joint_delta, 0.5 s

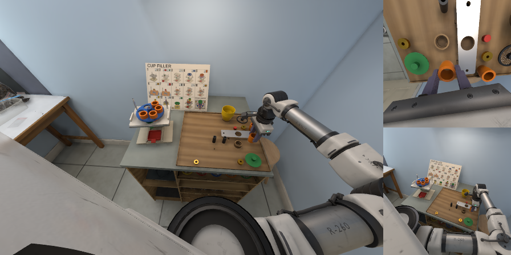R joints 61 96 -92 102 -85 87 -77, 741 -88 883, 0 0 -100, 89 46 0, 38. Torso joints 608. Base. Camera 242 33 1398, 61 28 -74, 41 -91 0

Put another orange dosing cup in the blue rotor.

R411543558549554539658490 T502
